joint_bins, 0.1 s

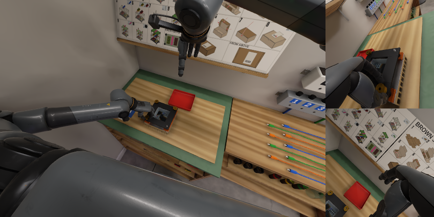R joints 96 44 -62 101 -111 94 -105, 503 49 453, 0 0 -100, 100 0 0, 96, tips 17 -13 122, 29 106 123, 6 107 125, -18 107 121. L joints 8 74 -44 126 59 -36 -5, 431 206 103, -2 0 -100, -59 81 1, 19, tips 16 -28 123, 25 -63 124, 6 -63 124, -13 -41 58. Torso joints 771. Base. Head 16 56. Camera 119 20 713, 54 15 -83, 28 -96 0

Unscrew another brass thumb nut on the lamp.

128 128 128 128 128 128 128 255 128 128 128 128 128 128 128 128 128 128 128 128 109 106 140 130 85 108 169 11 128 128 128 128 128 128 128 128 128 128 127 127 128 128 128 128 128 128
